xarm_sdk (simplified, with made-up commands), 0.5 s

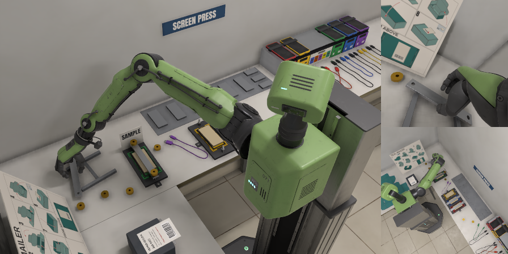R 514 -544 41, 6 6 -100, 98 -20 5, 34, tips 15 22 124, 24 71 125, 7 71 125, -10 41 66. Base. Camera 609 428 1128, -38 -61 -70, -85 53 -1
arm.set_servo_cartesian([514.2, -543.8, 41.3, 177.3, -4.2, 78.5])
arm.set_gripper_position(301)
arm.move_thumb(14.9, 22.2, 124.4)
arm.move_index(23.7, 71.1, 125.1)
arm.move_middle(6.6, 71.3, 124.9)
arm.move_ring(-9.8, 40.5, 65.7)
base.move(0.0, 0.0, 0.0)

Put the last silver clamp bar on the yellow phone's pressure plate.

arm.set_servo_cartesian([512.8, -545.7, 25.0, 179.7, -1.1, 78.3])
arm.set_gripper_position(303)
arm.move_thumb(14.4, 22.6, 124.4)
arm.move_index(23.7, 71.2, 125.1)
arm.move_middle(6.6, 71.3, 124.8)
arm.move_ring(-9.8, 40.7, 64.9)
